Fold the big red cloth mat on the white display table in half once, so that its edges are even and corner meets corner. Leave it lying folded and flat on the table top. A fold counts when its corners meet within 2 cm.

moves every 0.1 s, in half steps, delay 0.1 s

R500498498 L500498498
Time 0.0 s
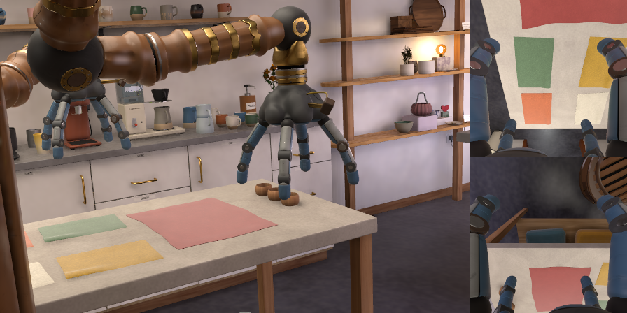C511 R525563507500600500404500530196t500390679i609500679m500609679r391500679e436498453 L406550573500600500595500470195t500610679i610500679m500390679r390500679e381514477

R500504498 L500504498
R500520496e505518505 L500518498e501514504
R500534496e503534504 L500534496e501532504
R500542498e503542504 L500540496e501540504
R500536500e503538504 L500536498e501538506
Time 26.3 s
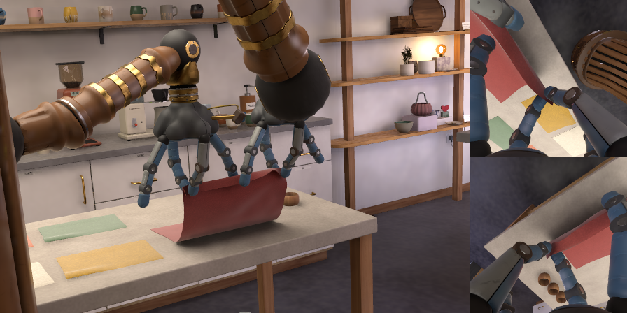C511 R523568550500600500435500576000t500494679i616500677m504513681r372500672e519513446 L472569523500600500565500424000t500503678i616500677m501484678r384500677e402529451

R501486488 L501486488
R501486490 L501486490
R501486492 L501486492
R501486492 L503484494e514494500
R501486492 L504482499e532492486
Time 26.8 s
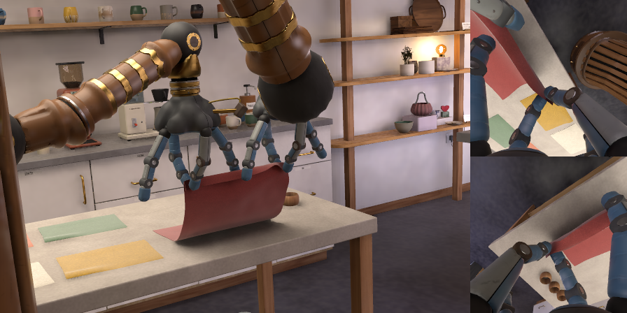C511 R524565547499600500435500576000t500494679i616500677m504513681r372500672e519514445 L474565520500600500565500424000t500503678i616500677m501484678r384500677e402529451

R503486492 L504482497e546488469
R503484490 L502488486e550488458
R504478486 L500484482e553484450
R504474482 L502478480e558478451
R504472480 L504472480e560474453
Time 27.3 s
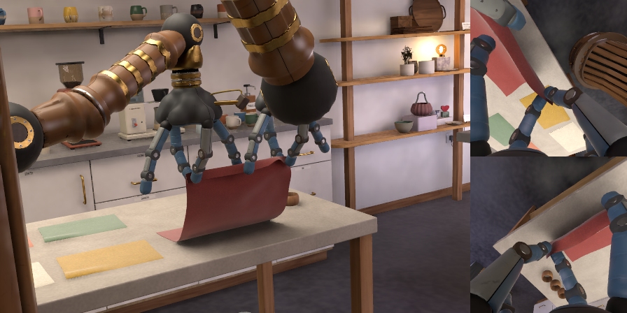C511 R525561545499600500435500576000t500494679i616500677m504513681r372500672e520515443 L475561518501600500565500424000t500503678i616500677m501484678r384500677e413526441

R506470481 L506472481e557472459
R506470483 L506472481e553470464
R508468481 L509468479e553468464
R511462473e521494493 L511460473500502502500e557462459
R514454467e554478485 L514454467e558458457
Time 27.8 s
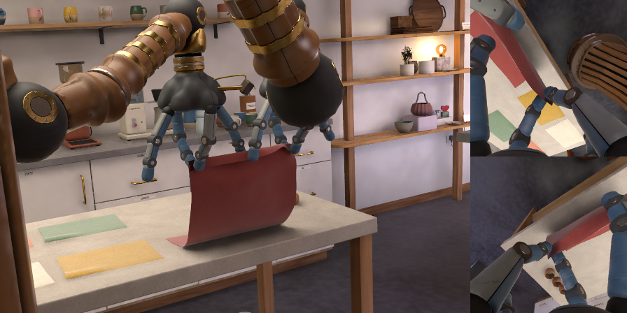C511 R528553540499600500435500576000t500494678i616500677m504513681r372500672e522515441 L478553513501600500565500424000t500503678i616500677m501484678r384500677e426520429

R517450464e586462476 L517450462e556454455
R522448456498502500500e596452470 L520450456e554452450
R524452451e589454465 L522452452e546454451
R524458449e575460463 L522458452e535462458
R522468450e559470461 L520468452e529466459
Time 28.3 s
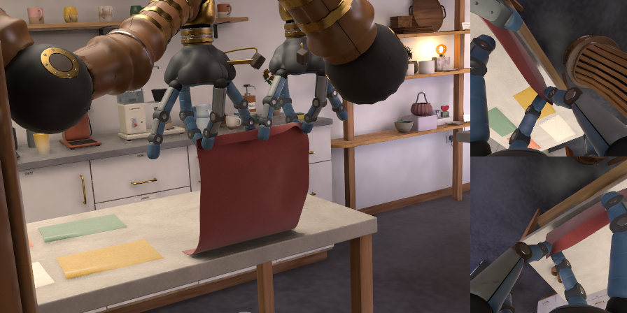C511 R534540528501600500436500577000t500494678i616500677m503513681r372500672e542507432 L484541502501600500564500423000t500503678i616500677m501484678r384500677e440508415

R522480450e547478459 L520478452e526466455
R519486458e537484464 L519484458e523466459
R514486469e527486477 L514486467e520470470
R505488489e523480493 L504488486500502502500e518474482
R493494511e525470509 L491496511e523472497
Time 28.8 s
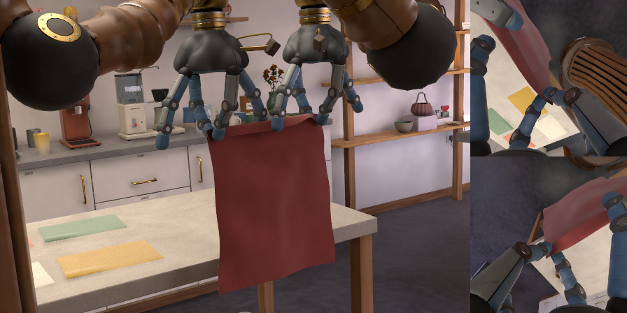C511 R539535518500600500436500577000t500494679i616500677m503513681r372500672e553502422 L489536491500600500564500423000t500503678i616500677m501484678r384500677e445500403

R478502534e525458527 L480502534500500500500e530466506
R469506555e525446545 L467508554e536458517
R459510570502500500500e521434557 L459510570502500500500e541450527
R454510579506500503500e516430562 L454510579506500503500e542446533
R451510585509500505500e498450562 L451510585509500505500e529468546
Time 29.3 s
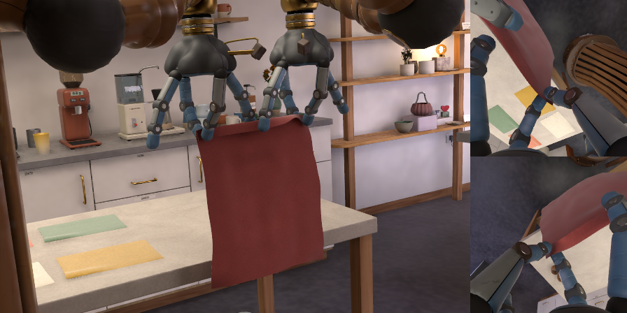C511 R532537531500600500436500577000t500494679i616500677m503513681r372500672e559490431 L482538505500600500564501423000t500503678i616500677m501484678r384500677e454490405

R451510587511500505500e476478562 L449512586509500505500e509498560
R449512586511500505500e462492562 L447514586509500505500e498514566
R449516586511500505500e456494561 L449514588511500505500e494516566
R449518586511500505500e455496557 L451518587511500505500
R452522583513500506500e447508550 L453524583514500504500
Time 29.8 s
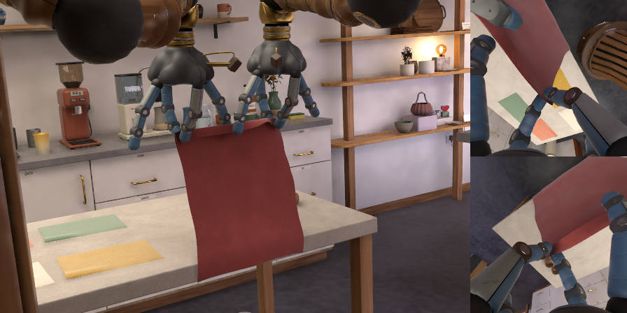C511 R519542556495600507436492576000t500494679i616500677m503513681r372500672e553482449 L469542529494600508563510423000t500503678i616500677m501484678r384500677e457488420

R456530577515500506500e446516542 L454530579514500504500
R459542572515500506500 L457540571513500506500
R462550564517502506500 L462548566515500506500e465542540
R465556556519502506500 L467556556517500508500e458550529
R470558549517500506500 L470560549517500508500
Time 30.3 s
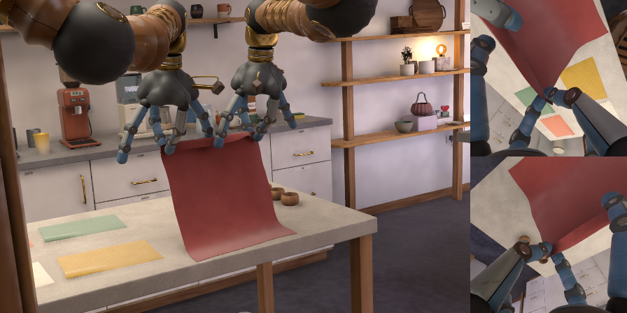C511 R508553577489598518437479575000t500494679i616500677m503514681r372500672e540484461 L458553551489598519562522425000t500503678i616500677m501484678r384500677e451495433

R475558539515500506500 L475558541516500504500
R480554530 L480554530510500501500
R488552515 L488552515
R499552496497500496500 L499552496497502496500
R509552473489500491500 L509552475487500490500
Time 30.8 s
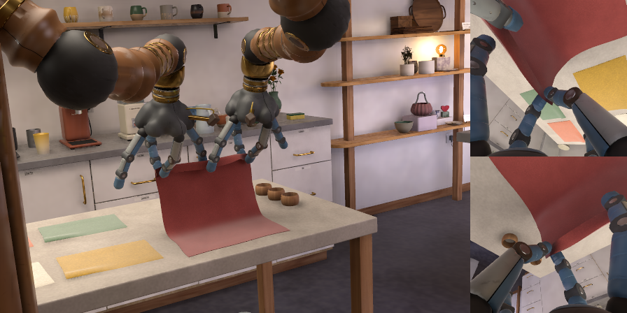C511 R504568586486596525438472573000t500494679i616500677m502514681r372500672e530488465 L453568559485595526562529427000t500502678i616500677m501484678r384500677e443504438

R520550454483500490500 L520552456481500490500e505492509
R525552441479500487500 L527552443477500487500e507490505
R530550437475500487500 L530550437475500487500e507490507
R528550439475500487500 L528550439475500487500e505492511
R522538452479500487500 L520540452479500489500e502494514
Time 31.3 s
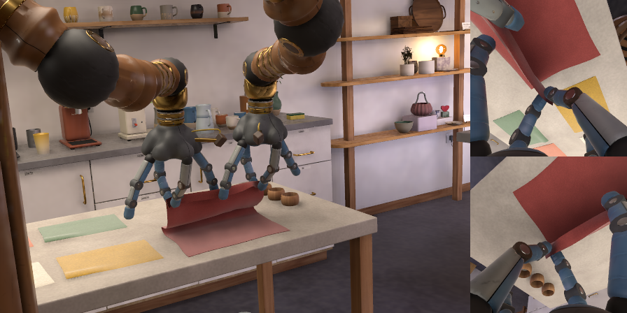C511 R511583572496600507436492577000t500494679i616500677m502513681r372500672e528490465 L461583545495600507564508423000t500502678i616500677m501484678r384500677e444503438

R509518475 L507520477e502494514
R501500494496500498500 L501502494496500498500
hold
L496498498500500498500
R496498498
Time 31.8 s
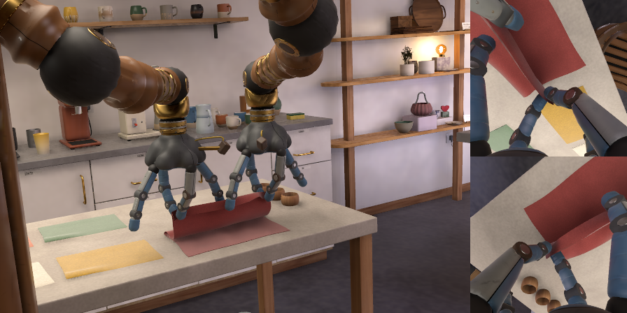C511 R513587567500600499436500577000t500494679i616500677m502513681r372500672e526490466 L463587541499600500564501423000t500502678i616500677m500484678r384500677e444502438

hold
hold
hold
L496498500
R496498498
hold
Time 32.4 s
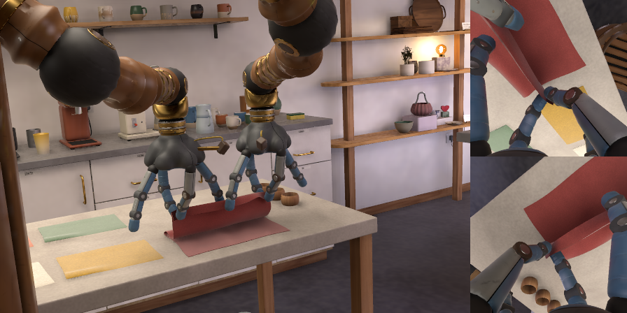C511 R513587567500600499436500577000t500494679i616500677m502513681r372500672e526490466 L463587541500600500564500423000t500502677i616500677m500484678r384500677e444503438

L498500500
hold
hold
hold
hold
L496498498
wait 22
R503506490 L503508488
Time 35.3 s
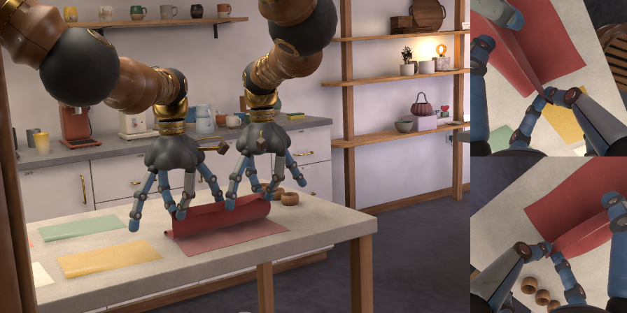C511 R513587567500600499436500577000t500494679i616500677m502513681r372500672e525490466 L463588541500600500564500423000t500502677i616500677m500484678r384500677e444503438

R508518481 L509518477500498500500
R511526473500498500500 L514524469
R512528469500496500500e508510487 L516528466500498500500
R511522473 L512526469
R508516481 L509518477500498498500
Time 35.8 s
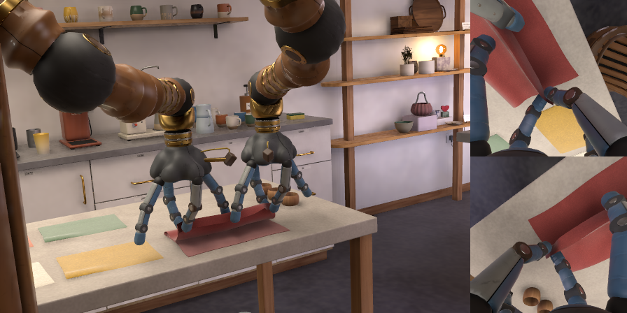C511 R516594562500600499435500576000t500494679i616500677m502513681r372500672e528493462 L467594534499600500565501424000t500502677i616500677m500484678r384500677e443504434

R501508490 L503508488
hold
hold
hold
hold
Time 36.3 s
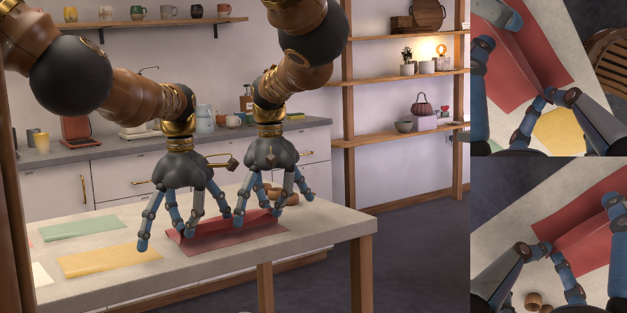C511 R517595560500600499434500576000t500494679i616500677m502513681r372500672e529495460 L468596533500600500565500424000t500502677i616500677m500484678r384500677e443505432

hold
R499498496 L499498496
R500498496
L498498498
R498496498
hold
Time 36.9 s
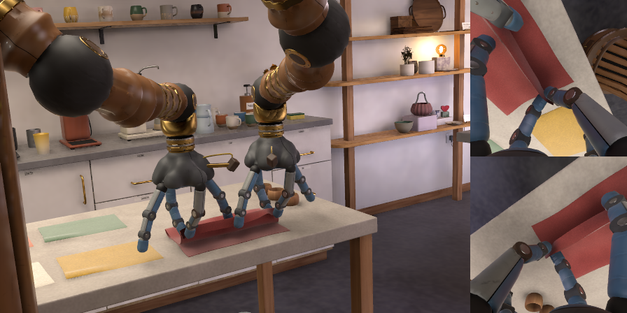C511 R518595560500600499434500576000t500494679i616500677m502513681r372500672e529495460 L468596532500600500565500424000t500502677i616500677m500484678r384500677e443505432

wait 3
Rt500507496i502500499m498485491r498500499 L498498498t500495497i501500500m500510495r498500499
R499498496t500498498i512500494m498494494r495500496 L499498496t500505500i511500494m500503497r488500494
R501498492t500482502i524500486m498508497r487500490 L501498492t500518501i517500491m500493499r479500489
R503498488t500480501i522500486m498514498 L501498488t500523503i522500486m500488501r478500487
R504496486t500482500i516500489m499517501r489500491 L504498486t500520501i519500487m500487502r484500489
R504494482t500492499i511500491m500511502r492500493 L506494485i514500489m500492502r489500491
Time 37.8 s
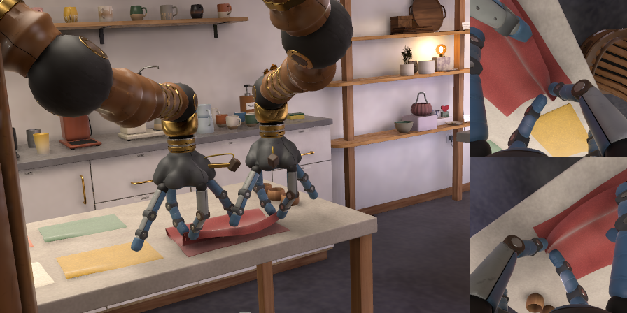C511 R518595559500600499435500576018t500480680i635500666m500517677r362500664e530495459 L469596531500600500565500424018t500517679i632500669m500480677r365500667e443505431

R509486477 L509486479r495500495
R512476471 L511476473t500501500r496500496
R517468464 L517470464r497500497
R519466458 L519468458
R512476471 L512478471
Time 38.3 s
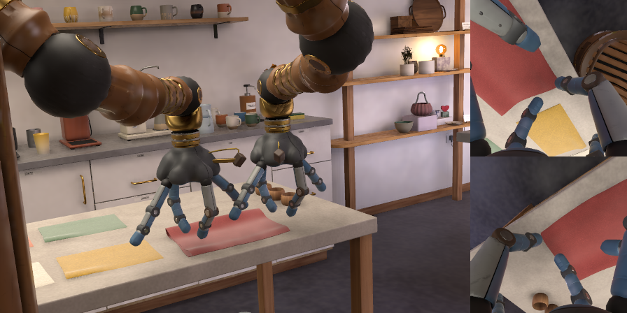C511 R522591552500600500434500576037t500472679i646500657m500528679r355500658e537498451 L472591525500600500565500424036t500528679i645500658m500472679r359500662e444505424

hold
Lr495500496
hold
Lr497500497
hold
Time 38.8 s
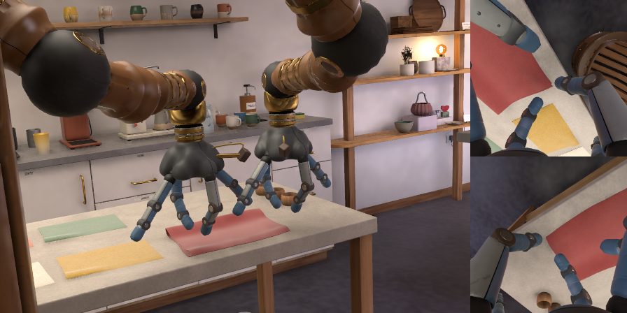C511 R523588549500600499434500576037t500472679i646500657m500528679r354500658e539498448 L474589522500600500565500424036t500528679i645500658m500472679r354500658e444504422

R506476483 L506476483
R519440464e538490468 L517440464e520476470
R524420453 L524420451
R524424451 L524424449
R519442458 L519442458
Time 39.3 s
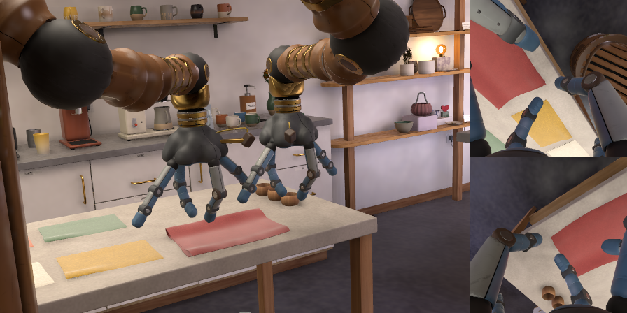C511 R527578543500600500435500576037t500472679i646500657m500528679r354500658e547498440 L477578515501600501565500424036t500528679i645500658m500472679r354500657e447501414

R511462473 L511462473
R504480486 L506480487
R501492494
L498498498
hold
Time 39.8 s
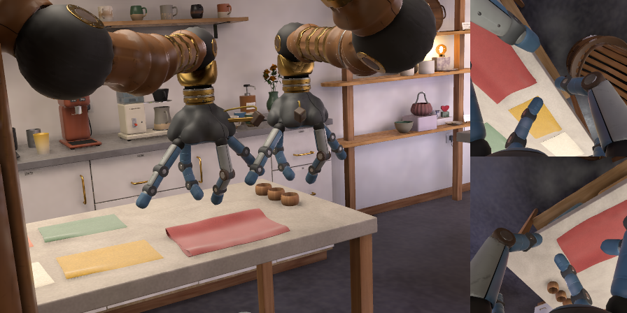C511 R531569536500600500435500576037t500472679i646500657m500528679r354500658e551497434 L481569509500600500565500424036t500528679i645500658m500472679r354500657e449498409

R496496498 L497498496
hold
hold
R494498499
L494500499
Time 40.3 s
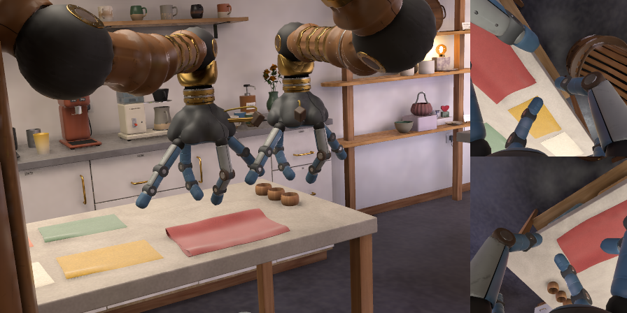C511 R531569536500600499435500576037t500472679i646500657m500528679r354500658e551497434 L481569508500600500565500424036t500528679i645500658m500472679r354500657e449498408

R496498500
L496498498
hold
hold
hold
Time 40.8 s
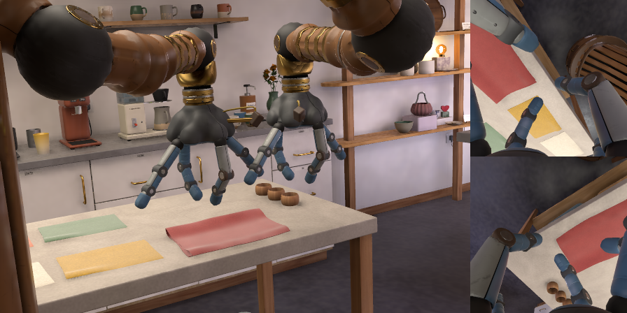C511 R530569536500600499435500576037t500472679i646500657m500528679r354500658e551497434 L481569509500600500565500424036t500528679i645500658m500472679r354500657e448498408

hold
hold
hold
hold
hold
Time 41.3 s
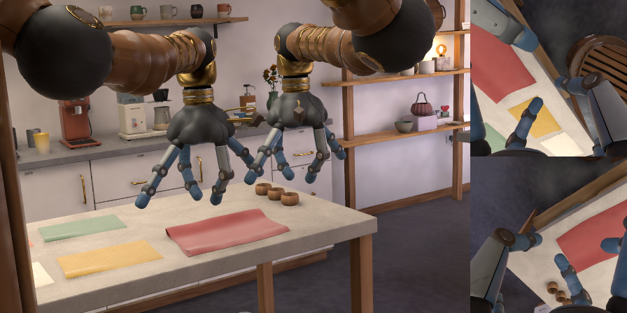C511 R530569536500600499435500576037t500472679i646500657m500528679r354500658e551497434 L481569508500600500565500424036t500528679i645500658m500472679r354500657e448498408

done
